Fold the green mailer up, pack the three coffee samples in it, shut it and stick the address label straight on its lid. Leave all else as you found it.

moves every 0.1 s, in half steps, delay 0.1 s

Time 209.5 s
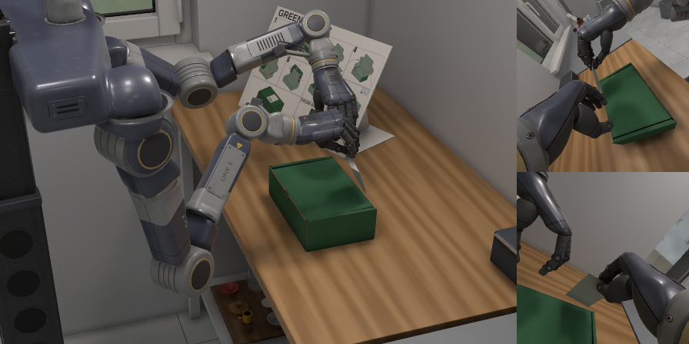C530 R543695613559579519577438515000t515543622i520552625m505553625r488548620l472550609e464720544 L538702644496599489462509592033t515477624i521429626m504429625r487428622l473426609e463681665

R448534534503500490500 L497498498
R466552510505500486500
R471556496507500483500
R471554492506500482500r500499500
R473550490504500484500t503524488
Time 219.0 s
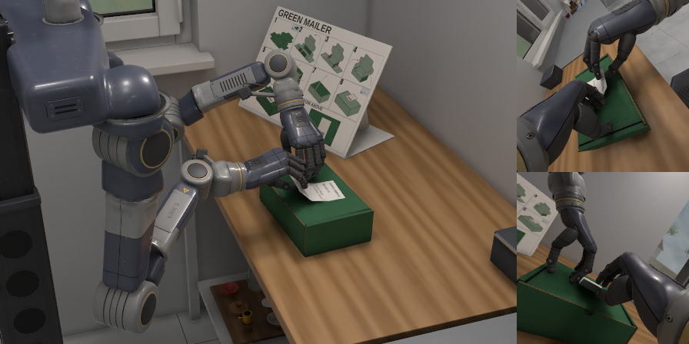C530 R519715612567568529566427518005t515532624i521552626m504553625r488551622l472554609e443721521 L520721634497600498456501590034t515478624i521428626m504430624r487428622l473426609e445703661

R493502500500512500500t501515496i499494497m500499499l500497500 Li500501499
Rt503525490i499489494m500496497
Rt504528487i499486493m500493496
Ri498484492 Li500499500m499497502
Ri498483492m501493497r500499500l500499500 L497514500500500503500i500499501m499496502
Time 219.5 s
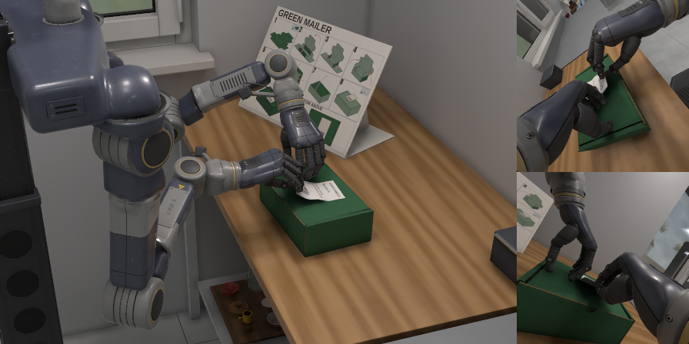C530 R519715612569568524567427514000t515540622i521551625m504552624r488549621l473551609e445722522 L520721634496600498456500590033t515477625i521430625m504430625r487428622l473426609e445703661

Ri499482492m501492497r500498500 L497512500
Rt503524489 L497504505
Rl500499500 L495494511
L490494520
L488500523t500500499m500499501
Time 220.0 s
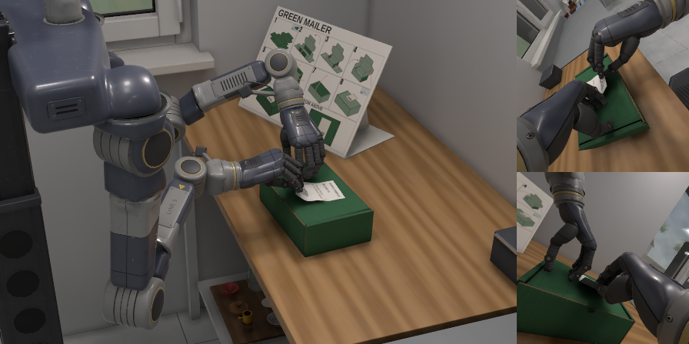C530 R519715612569568524567427514000t515541622i520550625m504552625r487547621l473550609e445722522 L520721635495600498456500590035t515478625i521428626m503426626r487428622l473426609e445703662

L490508517m501501500
R498498499 L493516510t499501500m501502500
R503492500498500503500 L495518504m501504499
R507484500497500508500 Lm501506500
R512480501497502510500t503523489i499481491m501492496 L496518502t499503501m500506499
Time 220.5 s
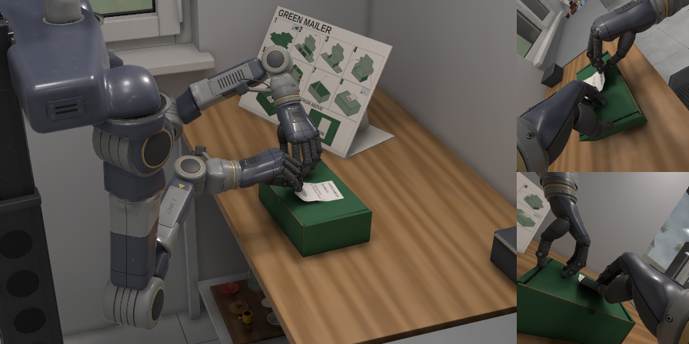C530 R519715612569569524567428514000t515541623i520551625m504552625r487547621l473549609e445722523 L518721638497600498456501590034t516476624i521428626m504424626r487428622l473426609e444703663

R512482501496500509500
R510484503497500508500 Lt499505501m500503499
R510484503497500508500 Lt498506501m500501500
R507486500 Lt498507501m500499500
R503488500 Lt498508501
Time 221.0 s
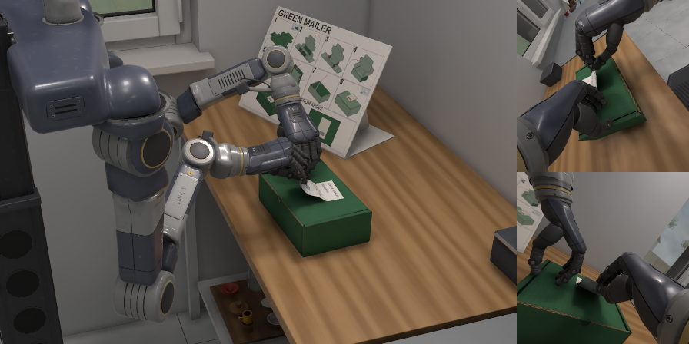C530 R522710613562575522574434516000t515541623i520550625m504552625r487547621l473549609e450722529 L518721638495600499456499590030t516474624i521428626m504430625r487428622l473426609e444703663

Lt498509502m500498500
R499498502
Lt498510502
hold
Lt498510501
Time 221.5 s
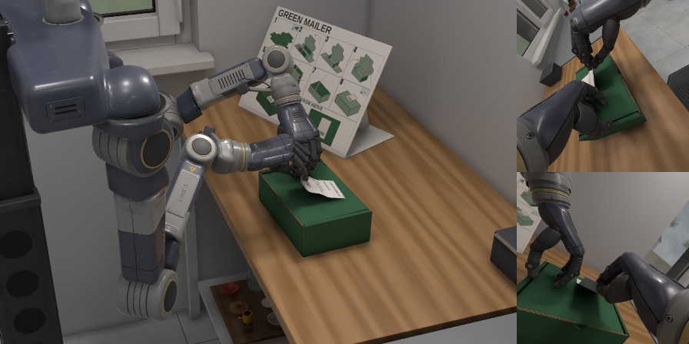C530 R522709613562575522574434516000t515541623i520550625m504552625r487547621l473549609e450723529 L518721638495600499456499590031t515475624i521428626m504429625r487428622l473426609e444703663

Lt498511501
hold
R500500503 Lt498511502
Lt498512502
hold
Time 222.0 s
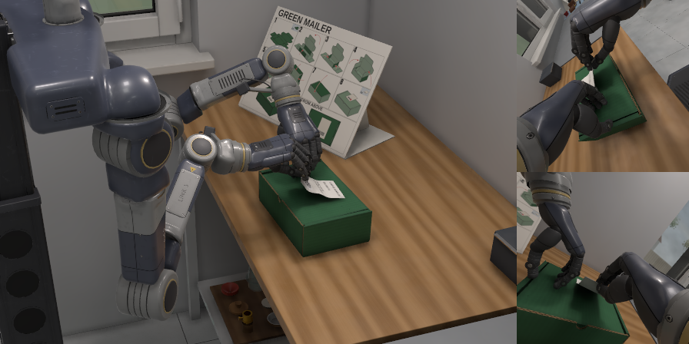C530 R522709613562575522574434516000t515541623i520550625m504552625r487547621l473549609e450723529 L518721638495600499456499590032t515476624i521428626m504429625r487428622l473426609e444703663

Lt498512501
hold
hold
R499496502t503522490i499481490m501492495
R497492500 Lt498511501
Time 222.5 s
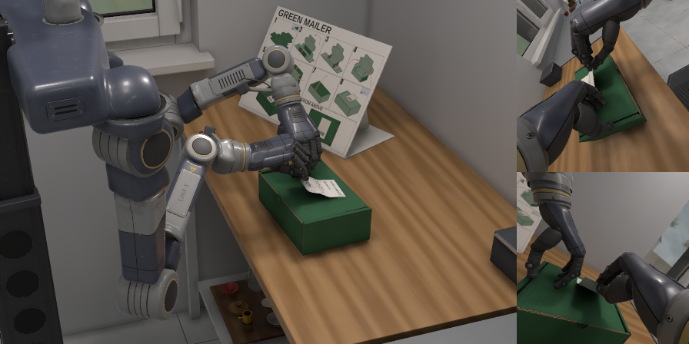C530 R522709613562575522574434516000t515541623i520550625m504552625r487547621l473549609e450723529 L518721638495600499456499590033t515477624i521428626m504429625r487428622l473426609e444703663

R497492500
R497492500
R497492500 Lt498512501
R497492500
hold
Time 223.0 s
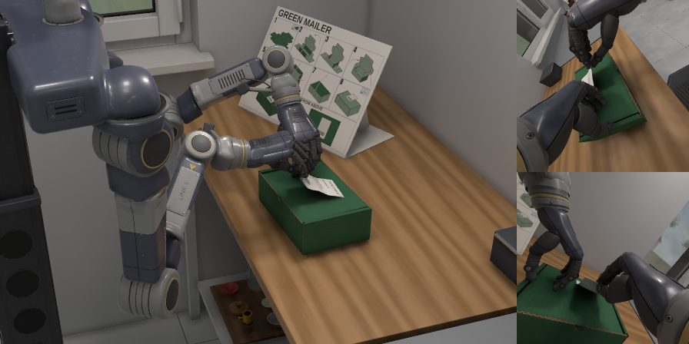C530 R521707613562575522574434516000t515541623i520550625m505551624r487547621l473549609e451723530 L518721638495600499456499590033t515477624i521428626m504429625r487428622l473426609e444703663

Lm499498501
Lt497512501
hold
Lm500498501
R500498503500496500500
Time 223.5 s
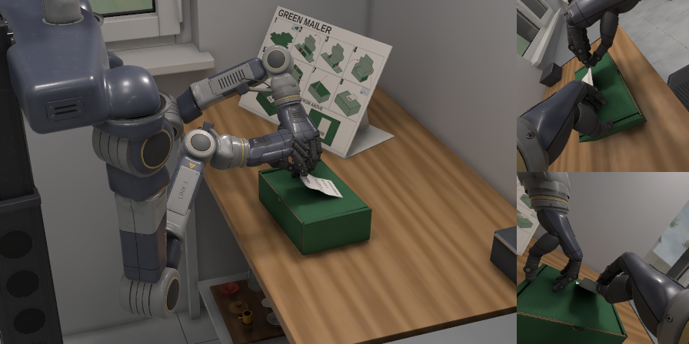C530 R521706613562575522574434516000t515541623i520550625m505551624r487547621l473549609e451723530 L518721638495600499456499590034t515478624i521428626m503429625r487428622l473426609e444703663

R502496501500492500500
R504494501500492500500
R504494501500492500500
R502496501500490500500 L497516505
R502500501501492498500 L497514505
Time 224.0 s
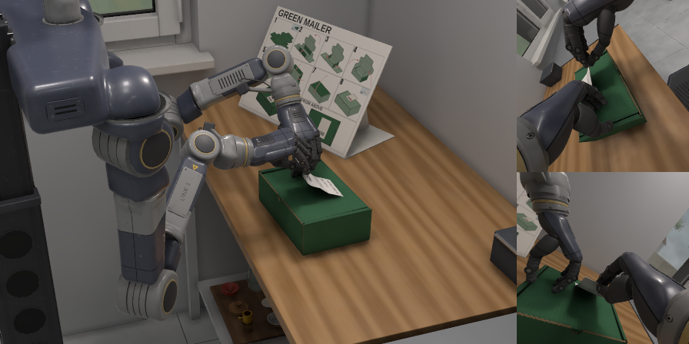C530 R522705613561575526572434522000t515541623i520550625m505551624r487547621l473549609e449723529 L518721638495600499456499590034t515478624i521428626m504429625r487428622l473426609e444703663

R500506500502496497500 L497504505m500497501
R496514499502498494500 L497494505
R494518498502498494500 L503482502t499505500m501499500
R491518496503498495500 L510468500497500498500t502493499m500501499
R492516494504500495500 L520460500496500499500t502490499m500502499
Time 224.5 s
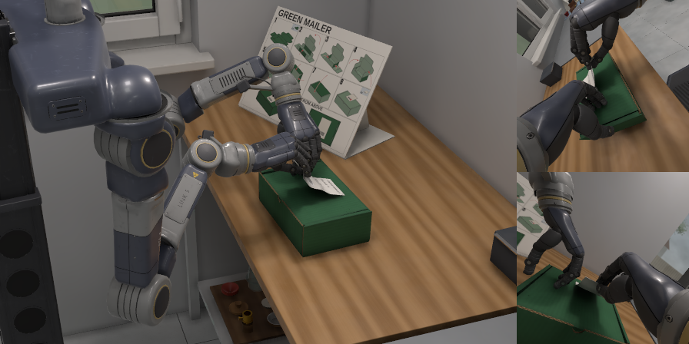C530 R522708614562573529569432523000t515541623i520550625m505551624r487547621l473549609e446722525 L519719639495600498456499590046t513488625i521429626m504426626r487428622l473426609e445702663

R494514495502500494500 L529458501493500500500
R494514498502500494500 L536456504493500500500
R494512498503500495500 L541456505491500499500t501498500
R494510498503500495500 L541456505492498497500
R495510497502500494500 L536458504494498498500
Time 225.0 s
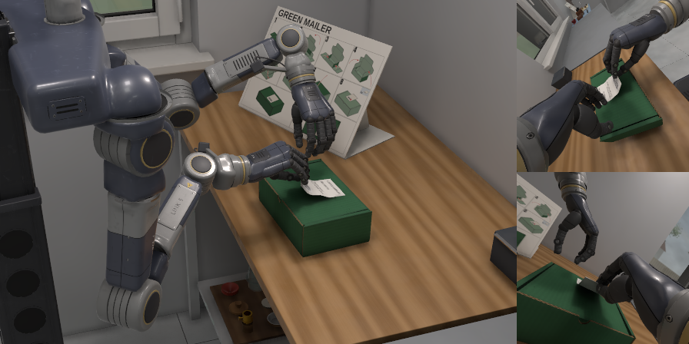C530 R521712613566569531565427521000t515541623i520550625m505551624r487547621l473549609e442721521 L529707640496599491456506589035t515478624i521428626m504428625r487428622l473426609e456691665

L520472502496500499500
R497502498
L498500499
hold
hold
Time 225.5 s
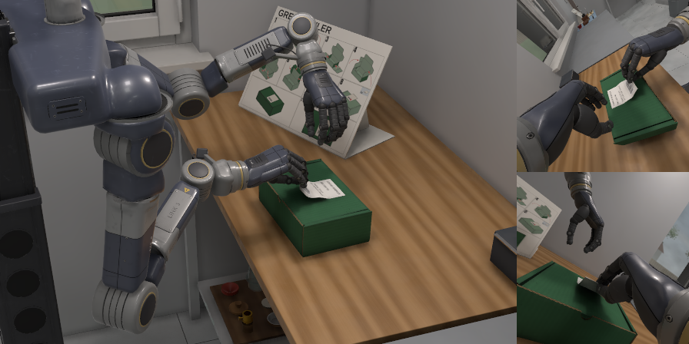C530 R520713612567567532564426521000t515541623i520550625m505551624r487547621l473549609e441721520 L533702640496599488455509589034t515478625i521428626m504428625r487428622l473426609e459688665

hold
hold
R500498497t503522490i499481489
hold
hold
hold
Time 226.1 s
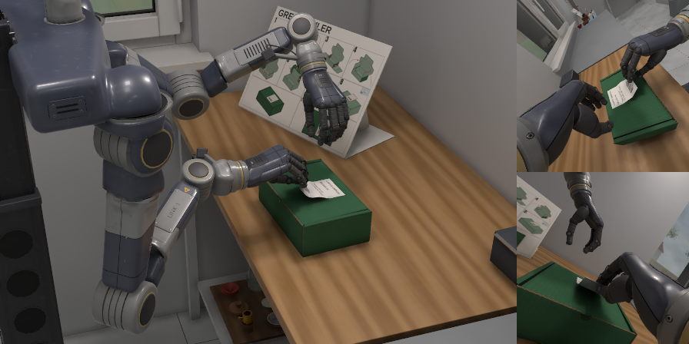C530 R520713612567567532564426521000t515541623i521550625m505551624r487547621l473549609e441721520 L533702640496599488455509589034t515478625i521428626m504428625r487428622l473426609e459688665

R497504498 L497512473503500500500
R496508499500502500500 L494524447507502500500
R496508499 L492528435507502500500
R496508499501502498500 L494528437507500500500
R496510499 L494530439507500500500
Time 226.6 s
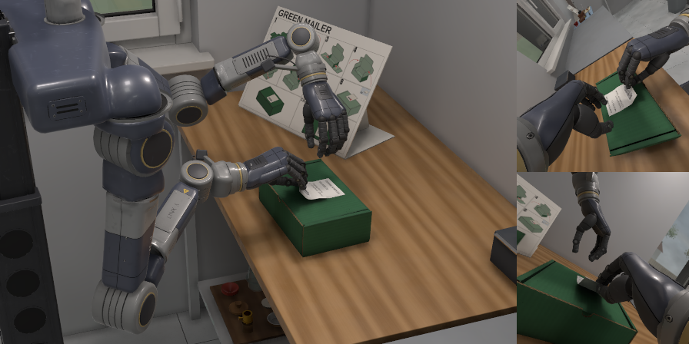C530 R520714612568567531564426520000t515541623i521550624m505552624r487547621l473549609e441721519 L532707630496600493456505590034t515478625i521429626m504428625r487428622l473426609e458693660

R497508500 L493530441507502500500
R496506502500502500500 L493532448506502499500
R496506502 L494536461504500501500e493514490
Rt503521490i498481490m500491495r501496498 L494540478
L495538494500500500500
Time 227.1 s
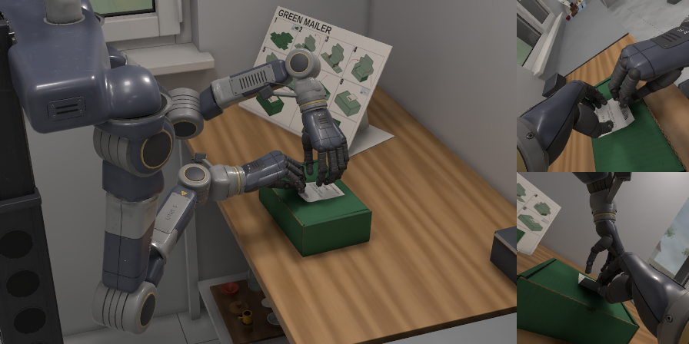C530 R519716612568567530564426519000t515541623i521550624m505552624r487548621l473549609e441721519 L531716617495600498457499590034t515478625i521429626m504428625r487428622l473426609e457697656

L496532499
L496526499
R500500497 L496524499
Lt500499500m500499501
hold
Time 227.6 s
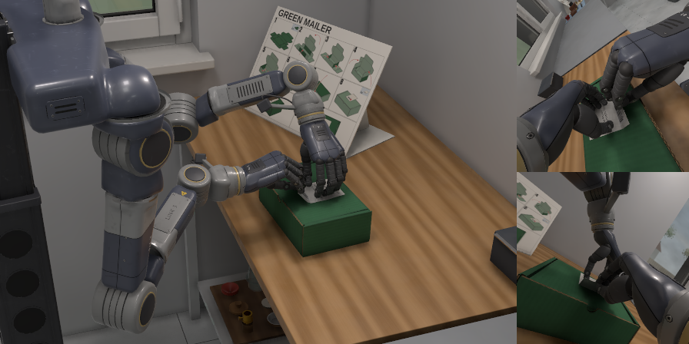C530 R519717613568567530564426519000t515540623i521549624m505551624r488547621l473549609e441721520 L530721616496600497457501590034t515478624i521430625m504429624r487428622l473426609e455699656

hold
Rt501511496i499490496m500496498r500498499 Li499498500m500498502
Rt500499500i500499500m500499500r500499500
Rt500498500i500501500m500501500r500502500l500502500
Rt500497500i500503500m500503500r500503500l500503500 Lt500498500
Rt500497500i500504500m500505500r500503499l500505500 Lt499498500
Rt500495500i500509500m500507500r500510501l500508500 Li501500500m500497503
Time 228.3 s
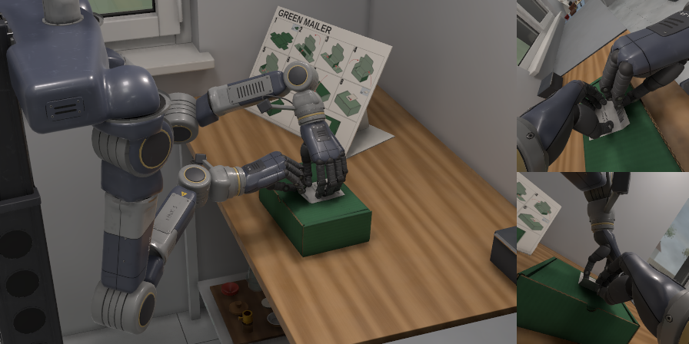C530 R519717612568567530564426519000t515537623i521551625m505552624r487550622l473551609e441721519 L530721616496600498457500590035t515479624i520428625m504430624r487428622l473426609e455699656

Rt500495500m500506500r501508499l500511500 Lt499497500
Rt500495501i500506501m500505501r501508500l500508500 Lm500496503
Rt500496501i500503501r500505500l500506500
Lm500495503
Rt501498501i500501500m499501500 Lt499496500
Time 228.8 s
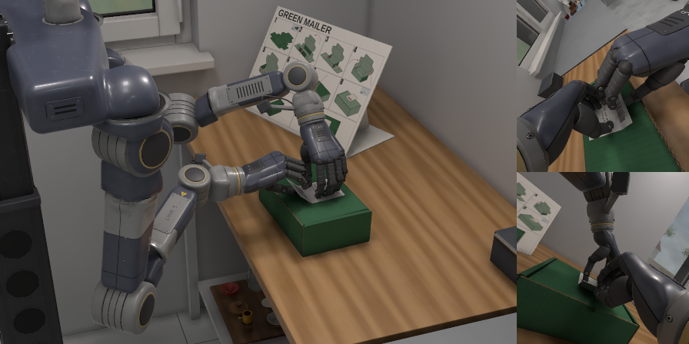C530 R519716612568567530564426519015t515530624i521560626m505561625r488560621l473562609e441721519 L530721616497600498457500590034t515479625i521428625m504430625r487428622l473426609e455699656

Lm500495503
hold
Rt501501500 Lt499496499m500495503
R498500499 Lm500494503
R494496498
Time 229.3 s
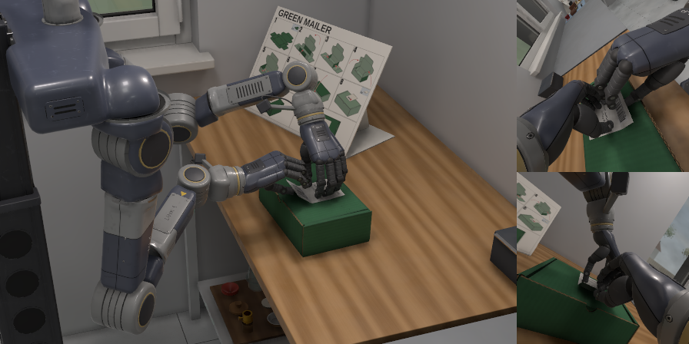C530 R519716612568567530564426519018t515528625i521561626m504562625r487562622l473564609e441721519 L530721616497600498457500590034t515478625i521428625m504430625r487428622l473426609e455699656

R492492497t501502500
R488490496
R488490496t500503499 Lm499493503
Rt500504498
Lt499498500
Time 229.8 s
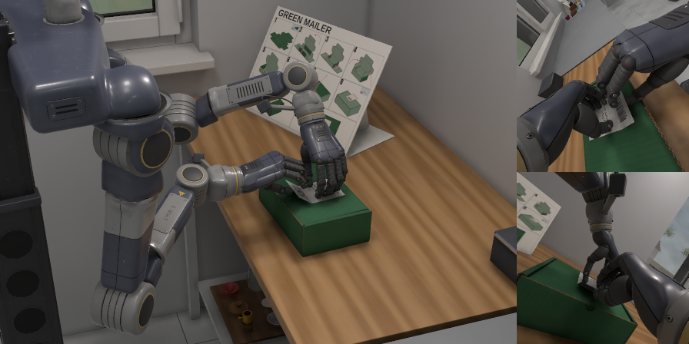C530 R518716612568567530564426519018t516528626i521561626m504562625r487562622l473564609e441721519 L530721616497600498457501590033t515477624i521428625m504430625r487428622l473426609e454699656

Rt499502500 Lt499499500m499493504
Lt500499500m500493504
Lm500492504
hold
R503502500 Lt500499500
